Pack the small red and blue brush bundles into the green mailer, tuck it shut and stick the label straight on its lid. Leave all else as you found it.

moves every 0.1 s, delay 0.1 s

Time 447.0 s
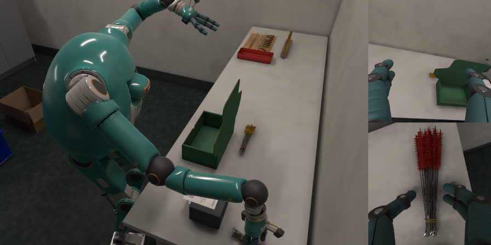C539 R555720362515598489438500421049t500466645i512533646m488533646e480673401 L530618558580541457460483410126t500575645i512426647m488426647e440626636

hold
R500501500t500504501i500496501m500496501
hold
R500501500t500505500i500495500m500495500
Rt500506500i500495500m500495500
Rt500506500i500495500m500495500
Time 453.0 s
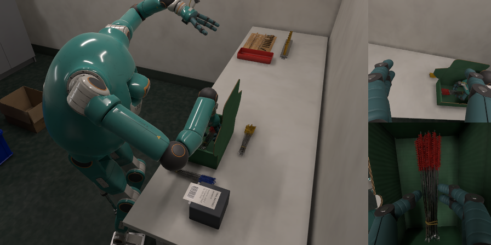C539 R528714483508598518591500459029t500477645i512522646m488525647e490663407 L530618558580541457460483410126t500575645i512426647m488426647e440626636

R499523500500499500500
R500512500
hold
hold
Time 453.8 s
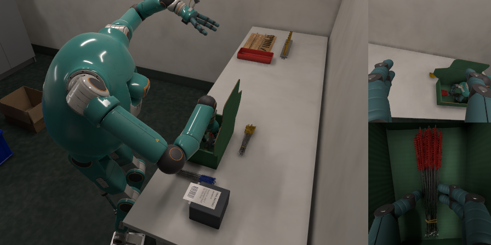C539 R528718483508598518591500460030t500477645i512523645m488526647e489665406 L530618558580541457460483410126t500575645i512426647m488426647e440626636

R498471501t500498500i500502500m500502500e508485499
R493457502499501499500t500497500i500504500m500503500e511479498
R486452504499501498500t500495500i500504500m500503500
R475457509499501497500i500504501
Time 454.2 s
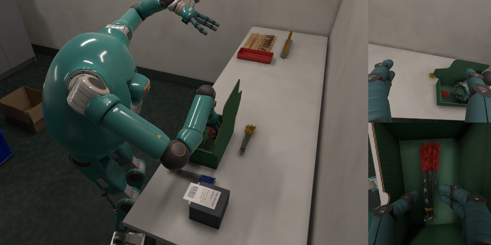C539 R523700485510598517591497459038t500472645i512526645m488529647e493658406 L530618558580541457460483410126t500575645i512426647m488426647e440626636

R469464511498501497500t500497500i500503501
R483476503499500500500
R503485493501499502500t500499501
R512492488501499504500
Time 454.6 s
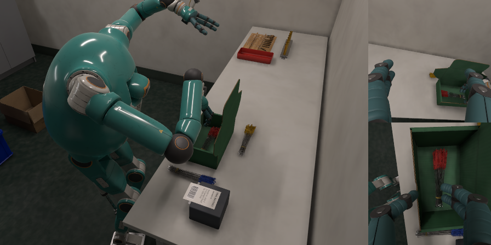C539 R519690485511598517591497459042t500470645i512528646m488529647e495654407 L530618558580541457460483410126t500575645i512426647m488426647e440626636

R512495489501499504500t500499500i500501500
R507496493
hold
R500500500
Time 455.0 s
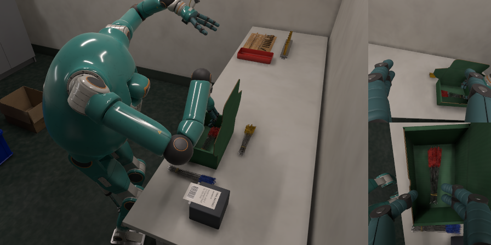C539 R521689482508598518591500460043t500469645i512529646m488530647e495653404 L530618558580541457460483410126t500575645i512426647m488426647e440626636

hold
B499500499
B497504493
B494510480
B490517466
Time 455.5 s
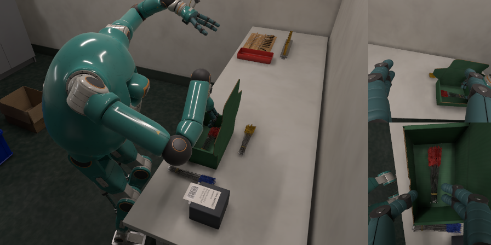C539 R519689480509598517590500456043t500469645i512529646m488530647e491653404 L531618556578541454457483412126t500575645i512426647m488426647e442626637

B486523453
B482529443
B480533436
B480534432
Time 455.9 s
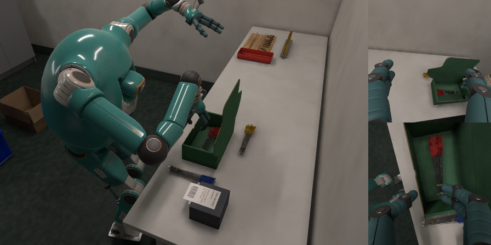C539 R508689476512598516581500441043t500469645i512529646m488530647e469653406 L532618549569541440442483421126t500575645i512426647m488426647e458626643

B480535430
B481534433
B482531438
B484526447
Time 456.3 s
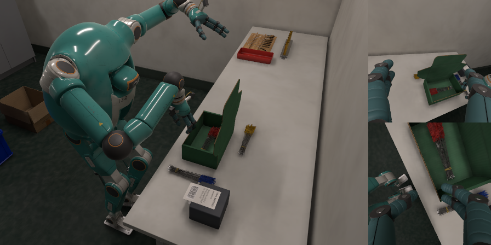C539 R496689474514598513569500428043t500469645i512529646m488530647e442653412 L534618541557541429429483432126t500575645i512426647m488426647e480626646

B487520458
B491514471
B496507485
hold
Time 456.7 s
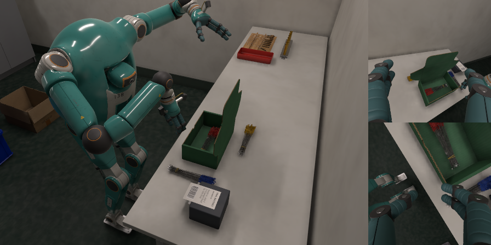C539 R490689473515598512562500421043t500469645i512529646m488530647e430653417 L533618536550541424422483439126t500575645i512426647m488426647e490626647

hold
hold
hold
hold
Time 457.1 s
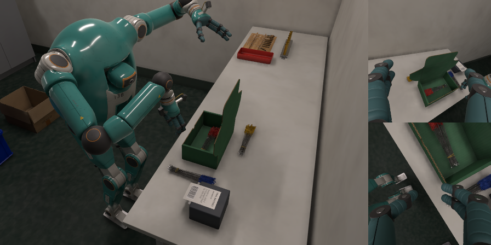C539 R490689473515598512562500421043t500469645i512529646m488530647e431653416 L533618536551541424423483439126t500575645i512426647m488426647e490626646

hold
hold
R504500491500508500500t500497500i500504500m500503500
R508500481500517500500
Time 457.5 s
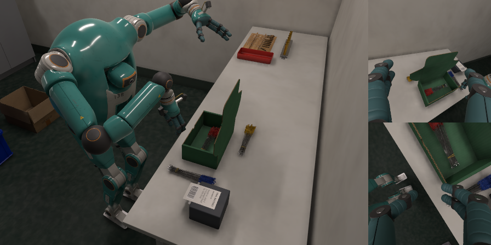C539 R491689471516598511558500419044t500469645i512530646m488530647e430653416 L533618536551541424423483439126t500575645i512426647m488426647e490626646

R511502471501524500500m500503500
R514504465501530499500
R516505462500533499500
R517505461500533500500
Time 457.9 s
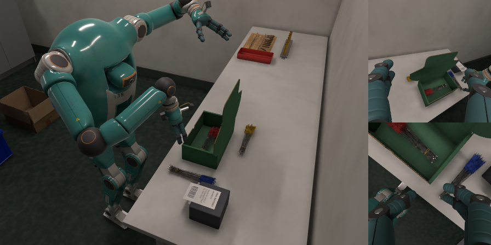C539 R497691455519598503514500401049t500467645i512533646m488533647e427654414 L533618536551541424423483439126t500575645i512426647m488426647e490626646

R516503462500533500500
R515501464500532499500
R513506469500529499500
R511513475500524500500
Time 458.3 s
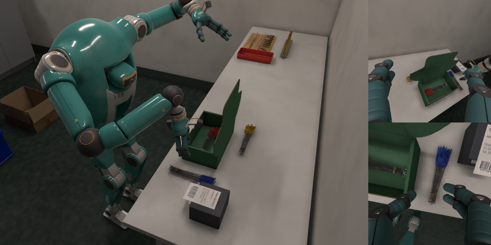C539 R503692441518598496473501404049t500467645i512533646m488533647e427654414 L533618536551541424423483439126t500575645i512426647m488426647e490626646

R507518484499516500500e500504502
R504519493499507499500
R501513498
R500505500500500500500
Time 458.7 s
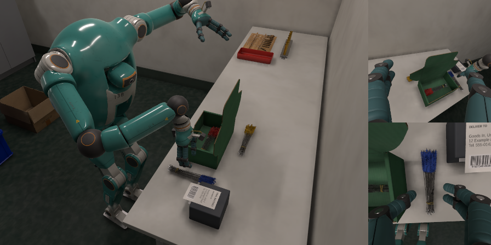C539 R505700437518598492459500409049t500467645i512533646m488533647e426656415 L533618536551541424423483439126t500575645i512426647m488426647e490626646

hold
hold
R499509501
R499520501500501500500
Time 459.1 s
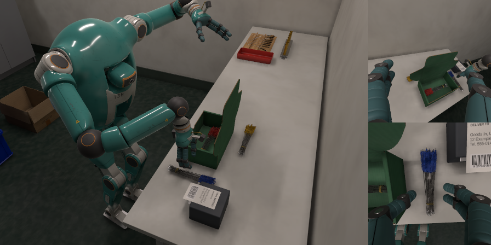C539 R504702437517598492459500409049t500467645i512533646m488533647e426657415 L533618536551541424423483439126t500575645i512426647m488426647e490626646

R499529501
R500531501
R499531501
R500528501
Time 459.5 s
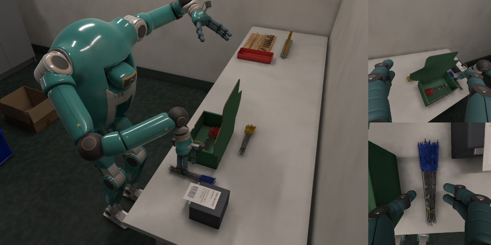C539 R504714437517598492458500409049t500467645i512533646m488533647e424663418 L533618536551541424423483439126t500575645i512426647m488426647e490626646

R500522500
R500515500
hold
R500502500
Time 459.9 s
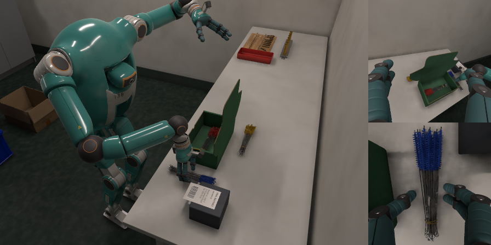C539 R504721437517598492458500409049t500467645i512533646m488533647e424666419 L533618536551541424423483439126t500575645i512426647m488426647e490626646

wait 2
R500501500t500504500i500496500m500496500
R500502500m500495500
Rt500504500i500495500m500495500
Rt500504500i500496500m500495500
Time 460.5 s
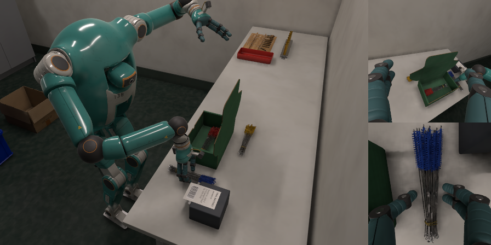C539 R504721437517598492458500409042t500470645i512529646m488530647e423666419 L533618536551541424422483439126t500575645i512426647m488426647e490626646

Rt500504500i500496500m500495500
Rt500504500i500496500m500495500
Rt500504500i500496500m500495500
Rt500499500i500501500m500495500
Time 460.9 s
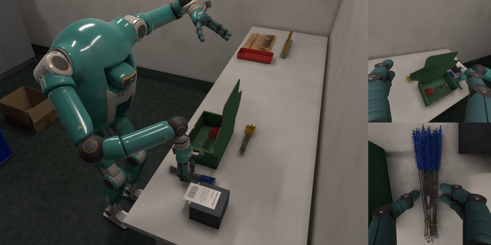C539 R504721437517598492458499409036t500474645i512526647m488526647e424666419 L533618536551541424423483439126t500575645i512426647m488426647e490626646

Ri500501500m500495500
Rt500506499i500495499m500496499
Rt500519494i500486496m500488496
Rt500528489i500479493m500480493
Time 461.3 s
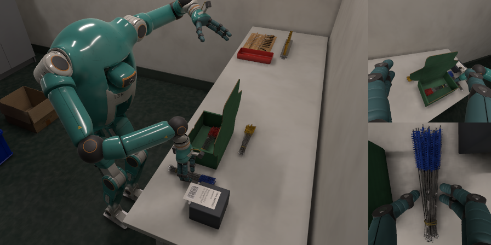C539 R504721437517598492458499409033t500475645i512525646m488525646e424666419 L533618536551541424423483439126t500575645i512426647m488426647e490626646

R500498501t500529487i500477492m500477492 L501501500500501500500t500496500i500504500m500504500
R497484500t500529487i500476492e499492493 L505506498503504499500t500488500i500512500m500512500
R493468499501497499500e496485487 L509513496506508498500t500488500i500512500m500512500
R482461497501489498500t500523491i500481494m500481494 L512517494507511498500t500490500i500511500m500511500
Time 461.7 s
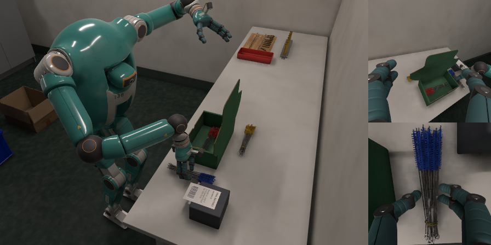C539 R503714437518598493460500408032t500476645i512525646m488525646e423663416 L535621535546544423419487443111t500565646i512437647m488437647e490625646

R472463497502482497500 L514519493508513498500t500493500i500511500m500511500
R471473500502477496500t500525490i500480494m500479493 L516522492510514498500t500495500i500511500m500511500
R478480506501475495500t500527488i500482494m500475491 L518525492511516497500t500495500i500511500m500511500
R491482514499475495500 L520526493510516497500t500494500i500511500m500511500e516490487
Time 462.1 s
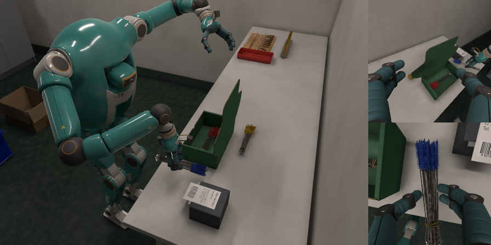C539 R491700439527596502495504400029t500477645i512522646m488525647e411658408 L543632531530555422407498463088t500556646i512451647m488451647e493618643

R504479521498476495500i500481493e500497497 L520526493510516497500t500492500i500511500m500511500e522508482
R515476527498476495500e517488503 L520527492511516497500t500491500i500511500m500511500
R524473532497475495500 L520526490511517496500t500491500i500512500m500512500
R529479536497474497500 L520529490511517497500t500491500i500512500m500512500
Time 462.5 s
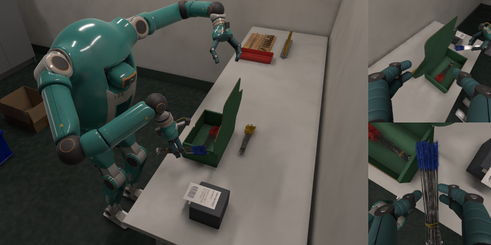C539 R498691449532594509528500404029t500477644i512522646m488525647e417654408 L550642528515564425401505484067t500547646i512463647m488463647e504625633

R532483538497474499500 L519528491512517497500t500491500i500512500m500512500
R533486537496474501500 L518524491511516496500t500492500i500506500m500506500
R533491536496474503500 L518523491511516496500t500489500i500505500m500505500
R532496534496474504500 L517522492510515497500t500488500
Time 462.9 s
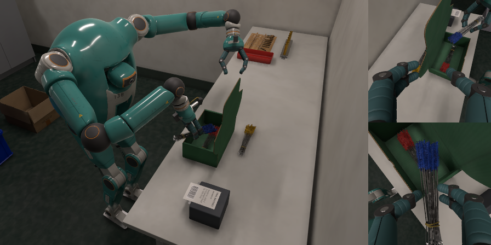C539 R513685467524596516566496425029t500477644i512522646m488525647e436648419 L559655524499577436402510514044t500534646i512473647m488473647e514633619

R531499533496474505500 L515520492509514497500t500495499i500506499m500506499
R529504532497476505500 L511518493508511497500t500497500i500501500m500501500
R527508529497478504500 L508516494506508498500t500497500
R520512521497483503500 L506514495505506499500i500498500m500498500
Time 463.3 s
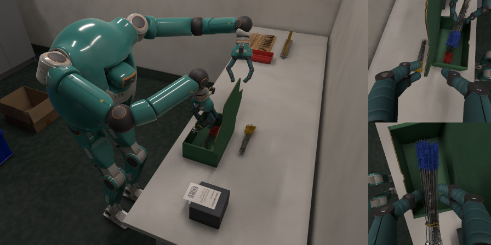C539 R524687480512598518587499450029t500477644i512522646m488525647e452642436 L563662521493583445405511529036t500529646i512476647m488476647e519635607

R513514514498489502500 L504512495504505499500
R506511506499495501500 L502507495
R502505501 L501503498
hold
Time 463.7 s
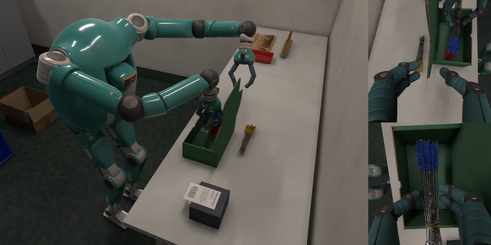C539 R528691483508598518591500459029t500477644i512522646m488525647e456642442 L564666520491585448407511534035t500527646i512475647m488475647e520635603

R500500500 L500500500500500500500
R500500500
R501512501
R502527503
R502538505
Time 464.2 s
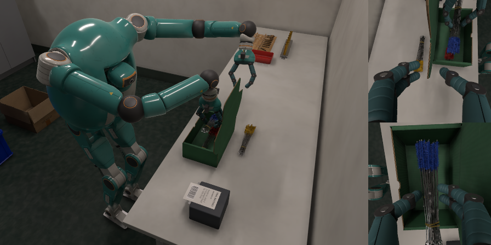C539 R528697484508598518591500459029t500477644i512522646m488525647e456645444 L564666520491585448407511534035t500527646i512475647m488475647e520635603

R502540505
R502536504
R501528503m500474490e500509507
R500517502
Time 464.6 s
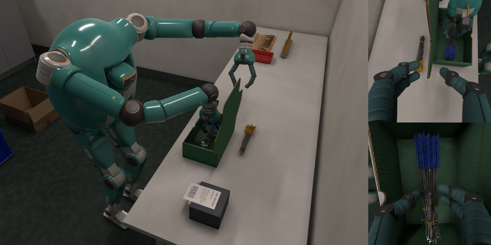C539 R529712486508598518591500459026t500480644i512522646m488523646e455651447 L564666520491585448407511534035t500527646i512475647m488475647e520635603

R500508501t500525489i500479493m500477492
hold
R500508501500501501500
R499508501
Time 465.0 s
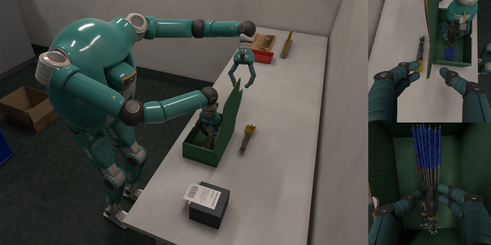C539 R529712486509598517591499459025t500480643i512522646m488523646e455650447 L564666520491585448407511534035t500527646i512475647m488475647e520635603

hold
hold
hold
hold
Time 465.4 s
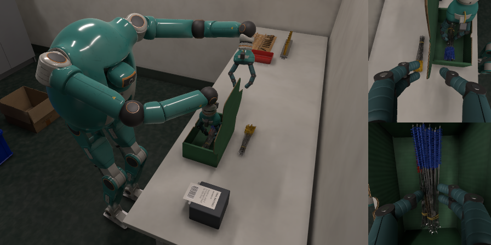C539 R529712486509598517591499459025t500481643i512522646m488523646e455651447 L564666520491585448407511534035t500527646i512475647m488475647e520636603

R500504501t500514495i500488496m500487496 L502500501
R499498501t500501500i500499500m500499500 L502500503
R499485500t500499500i500501500m500501500 L503500503
R497469498t500497500i500503500m500502500 L502499503500501500500
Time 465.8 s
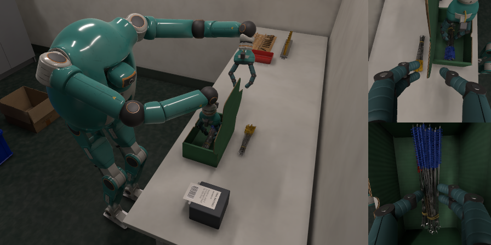C539 R528709486508598517591500459025t500481643i512522646m488524646e455650447 L565666521491585448406511534035t500527646i512475647m488475647e520636604

R490454494501500498500t500493501i500507500m500505500 L501499503
R482449488502501496500t500492501m500505500 L501500503
R473455477503501494500t500493501i500505500 L501501502
R467464468504501492500t500495501e465497448 L501502502
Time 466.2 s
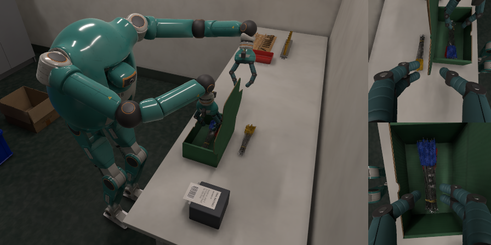C539 R522689480515597520590495458039t500473644i512528646m488529647e449645433 L565665522491585448407511535035t500527646i512475647m488475647e520635604

R470468460505502491500t500497501e461496451
R479466457505502492500
R492462455504501494500
R503463456504500496500
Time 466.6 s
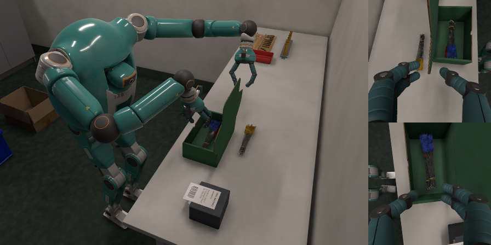C539 R513675465527593524588487455042t500470645i512529646m488529646e434642415 L565665522491585448407511535035t500527646i512475647m488475647e520635604

R512464455506500497500 L501501501
R517470453507500497500
R519487455508500497500
R519503462509499498500
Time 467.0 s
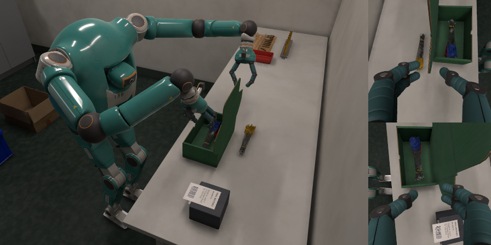C539 R518661445532589533587486453043t500470645i512529646m488529646e432636412 L565666522491585448407511535035t500527646i512475647m488475647e520635604

R516514475507499499500
R511515488504499499500
R505511497 L500500500
hold
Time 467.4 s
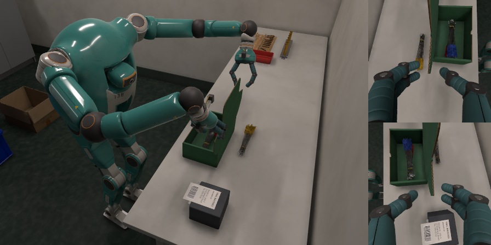C539 R524667436532585542588489454043t500470645i512529646m488529646e434638414 L565666522491585448407511535035t500527646i512475647m488475647e520635604

hold
hold
R505510505t500503500i500497500m500496500 L499511494t500495500i500504500m500504500
R509519509t500504500i500496500m500495500 L497521488t500494500i500505500m500505500
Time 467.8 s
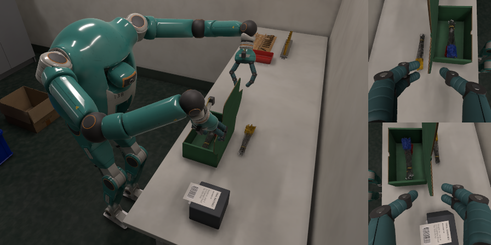C539 R525668437533585541588489454042t500470645i512529646m488529646e435639415 L565667521491585448407511535034t500526646i512475647m488475647e520636604

R509521509t500504500m500495500 L497522487t500494500i500505500m500505500
R507515507t500504500i500496500m500495500 L498515490t500494500i500505500m500505500
R503508504t500504500i500496500m500495500 L499508494t500494500i500505500m500505500
Rt500504500i500496500m500495500 Lt500494500i500505500m500505500
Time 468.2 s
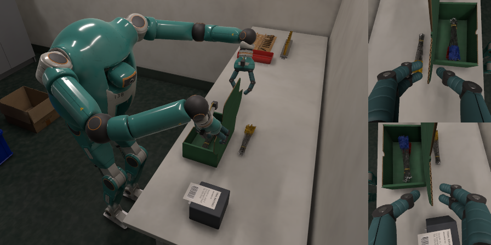C539 R528675440532585541588489454032t500475645i512525646m488523646e437642417 L564674517490585448407511535021t500519646i512481647m488481647e520640601

Rt500504500i500496500m500495500 L500501500t500494500i500505500m500505500
Rt500504500i500496500m500495500 Lt500494500i500505500m500505500
Rt500504500i500496500m500495500 Lt500494500i500505500m500505500
Rt500504500i500496500m500495500 Lt500494500i500505500m500505500
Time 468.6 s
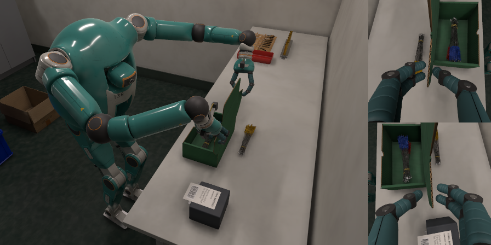C539 R528675440533585541588489453021t500480645i512519646m488516647e437642417 L564675517491585448407511535007t500511646i512487647m488487647e520640601

Rt500504500i500496500m500495500 Lt500494500i500505500m500505500
Rt500504500i500496500m500495500 Li500505500m500505500
Rt500504500i500496500m500495500 Lt500499499i500503500m500501500
Rt500504501i500496501m500495500 L500500500t500494497i500504498m500504498
